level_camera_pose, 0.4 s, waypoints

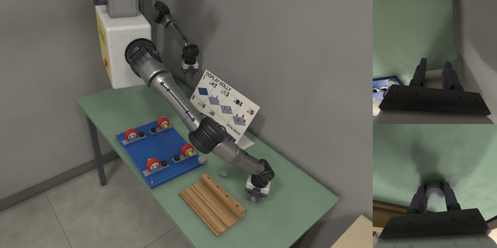R 358 1035 771, 0 100 0, 93 0 -36, 37. L 68 904 1557, 0 100 0, 98 0 19, 36. Base. Camera 1052, 4 63 77, 100 -6 0
R590759443500600500593500464037 L517726639500600500598500519036 B500500500

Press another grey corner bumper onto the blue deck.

R590755443500600501594500465000
